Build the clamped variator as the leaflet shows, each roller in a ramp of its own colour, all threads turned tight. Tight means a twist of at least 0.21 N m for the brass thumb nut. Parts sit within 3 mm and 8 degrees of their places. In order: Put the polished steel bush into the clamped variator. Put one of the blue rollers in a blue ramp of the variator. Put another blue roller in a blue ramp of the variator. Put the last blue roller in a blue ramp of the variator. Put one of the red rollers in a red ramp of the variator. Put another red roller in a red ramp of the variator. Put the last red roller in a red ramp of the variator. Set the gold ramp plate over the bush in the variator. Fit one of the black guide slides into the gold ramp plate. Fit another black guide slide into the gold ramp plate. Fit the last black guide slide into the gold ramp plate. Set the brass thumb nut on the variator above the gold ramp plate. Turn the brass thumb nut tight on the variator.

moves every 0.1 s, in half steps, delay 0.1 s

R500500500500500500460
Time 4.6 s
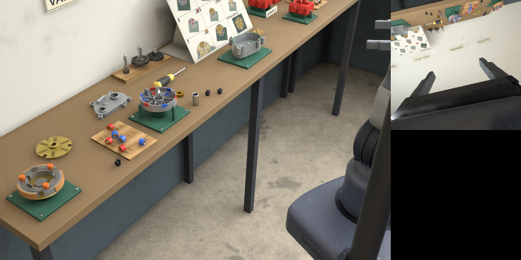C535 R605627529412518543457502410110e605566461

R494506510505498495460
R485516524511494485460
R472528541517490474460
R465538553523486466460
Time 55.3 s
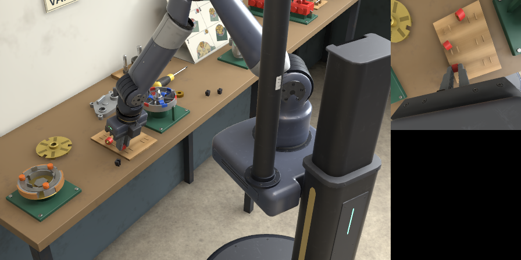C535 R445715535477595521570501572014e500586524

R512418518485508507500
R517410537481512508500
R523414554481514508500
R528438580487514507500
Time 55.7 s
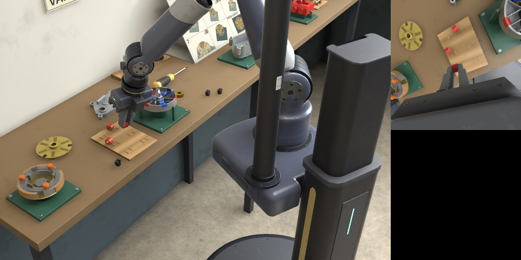C535 R448694542472595511575515564014e520574531

R533468601493516504500
R538488614500518500500
R540496614507518494500
R542500613512518491500
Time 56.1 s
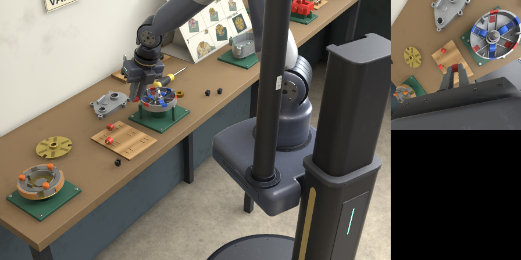C535 R456690565473595513583516554014e526572538

R542502612514520489500
R539504598514518489500
R531506581514514489500
R523510558512512491500
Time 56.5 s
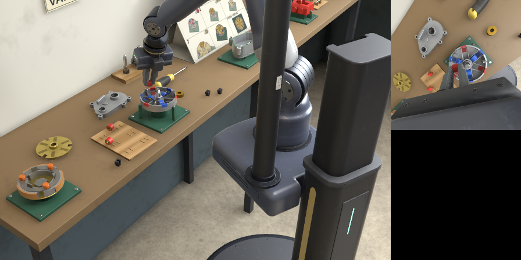C535 R463691586483596524590505544014e525574545

R515512538509508494500
R508510517
R503504505502502498500
hold
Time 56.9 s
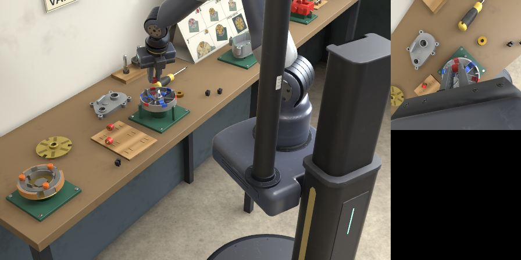C535 R465693591487595529591500541014e523575547

hold
R500510500
R500524500
R500534500
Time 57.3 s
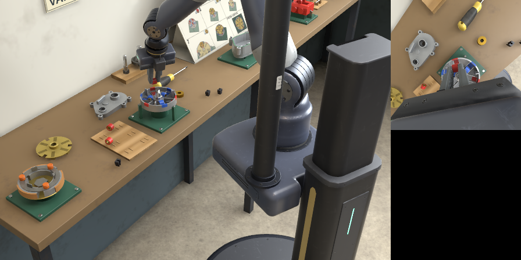C535 R465695591488595529591500540014e522575547

R502534500
R502532500
R502526500
R502520500
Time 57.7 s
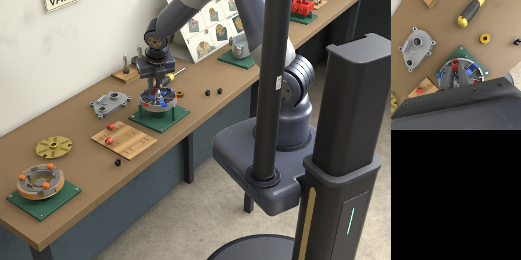C535 R465703591488595529591500540014e516579550

R502514500
hold
hold
hold
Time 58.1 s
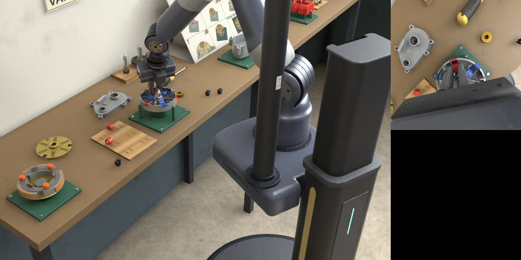C535 R465705591488595529591500540014e515580551

hold
R502498502500500500510
R502498502500500500504
R502496500
R500476498
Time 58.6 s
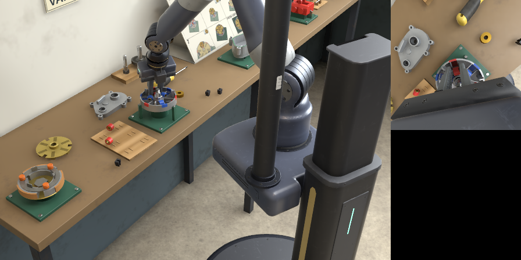C535 R465705591488595529591500540018e515580551

R497454495500498500507
R476448475498484500500
R450458450498468500500
R428478428498456500500
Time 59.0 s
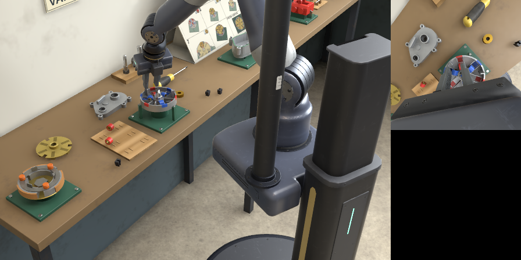C535 R459695586484595526586500551025e519576546

R415496415498448500500
R415518417500442500500
R424538425500442502500
R440554442501448504500
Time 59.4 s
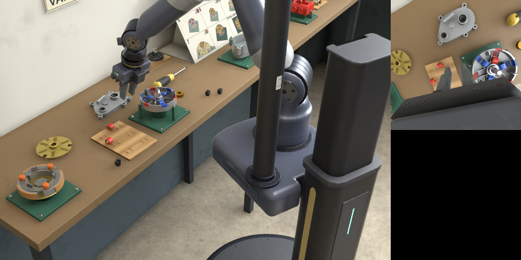C535 R441699568475595518558500581025e511580541

R458560458501458506500
R473554473501468506500
R484538485503478503500
R494520493
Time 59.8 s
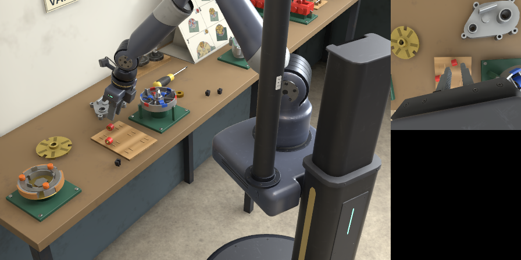C535 R434710562469594512536500593025e502586542

hold
hold
hold
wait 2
R498512502498502500500
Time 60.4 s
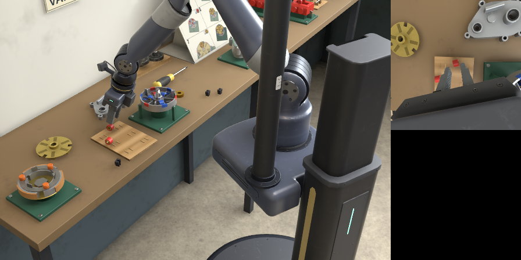C535 R434710561468594512535500594025e501587542

R493524504498504500500
R491528504500506500500
R493524504500506500500
R497518503500504500500
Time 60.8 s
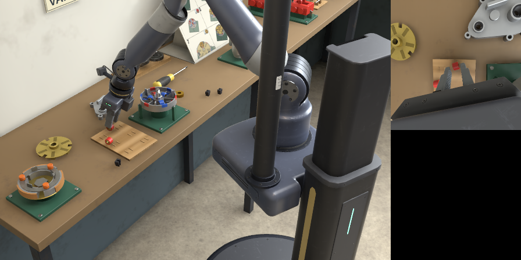C535 R432716562469594513539500592025e497591543

R498512502
R498506500
hold
R502498500500502500500
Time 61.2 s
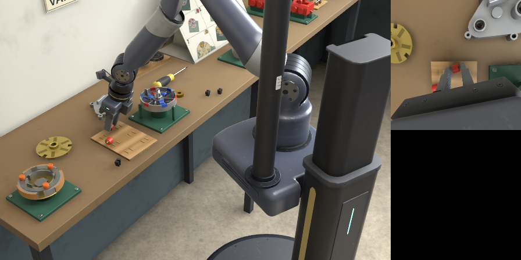C535 R431718562469594513540500592025e495592543

R502498500500502500475
R502498500
hold
hold
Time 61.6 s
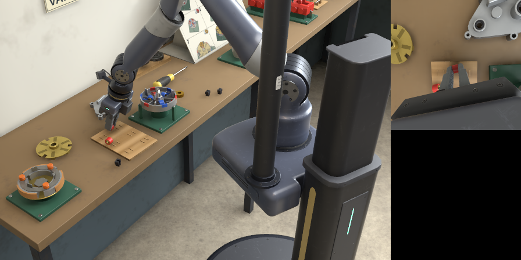C535 R431718562469594513540500592014e495592543

hold
hold
R510478498500498500500
R518452498
R525428502500494500500
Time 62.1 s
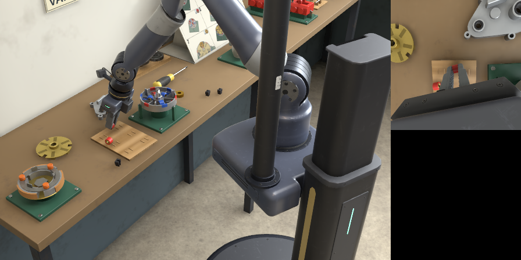C535 R432715562469594513540500592014e497591543

R531418509500490500500
R546410520500486498500
R566416528500484498500
R585440538500482498500
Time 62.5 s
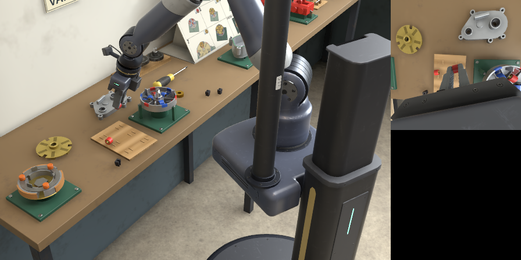C535 R442695566469594510530500595014e515577542

R598464545500482498500
R603484548500482498500
R603496548500484498500
R590506543502486498500
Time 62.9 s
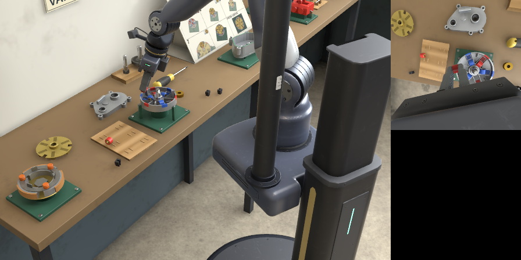C535 R463690576468595505518501598014e530571544

R576510536502488498500
R551512525500492500500
R535514517500494500500
R518510508
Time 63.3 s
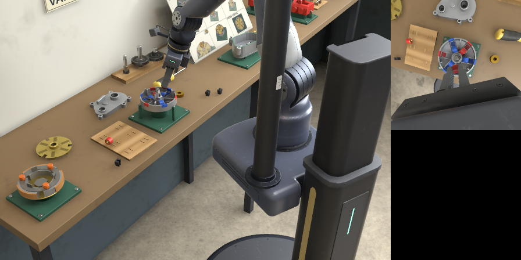C535 R475692582468595503512500599014e534571546

hold
R502500500
hold
R502502500
R502512500
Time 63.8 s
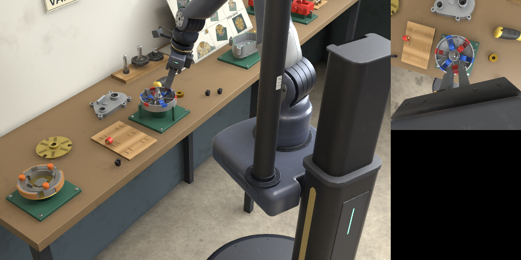C535 R476693583469595503511500599014e535571547

R500524500
R500532500
R500534500
R502530500
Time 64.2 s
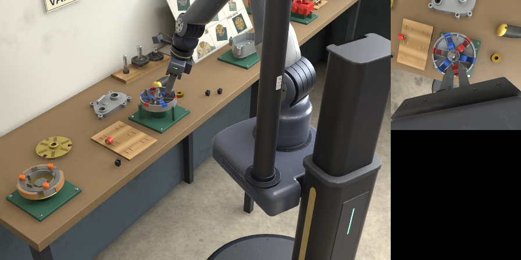C535 R476700583469595503511500599014e530573551

R502526500
R502520500
R502512500
R502506500
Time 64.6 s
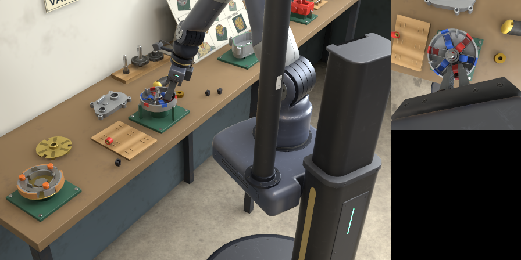C535 R476704583469595503511500599014e527575553

hold
hold
hold
R502498500500500500510
R500498500500500500504
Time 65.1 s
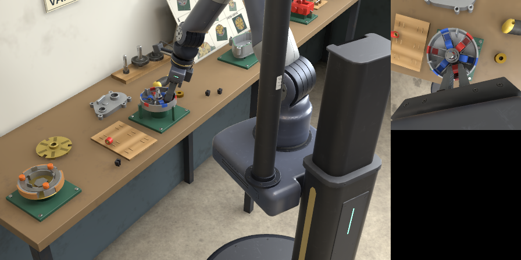C535 R476705582469595503511500599015e526575554

hold
R500500502
R502486502
R502462500
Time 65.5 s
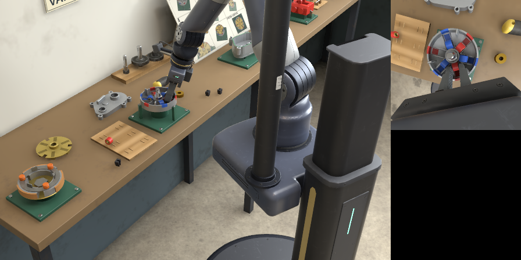C535 R476705583469595503511500599018e526575554

R488448484502504500507
R463454461502508498500
R435468439502512498500
R419484422502516500500
